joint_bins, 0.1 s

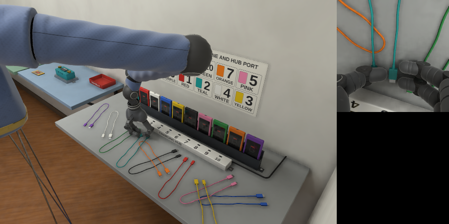R joints 80 30 -116 109 -62 -26 55, 637 -117 863, 14 -2 -99, -37 93 -7, 18, tips 0 -21 159, 15 19 160, -15 19 160. Torso joints 910. Base. Camera 39 -950 1661, 58 61 -54, 73 -69 1

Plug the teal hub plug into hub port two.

127 128 128 128 128 128 128 30 128 128 128 128 128 128 128 128 128 128 128 128 128
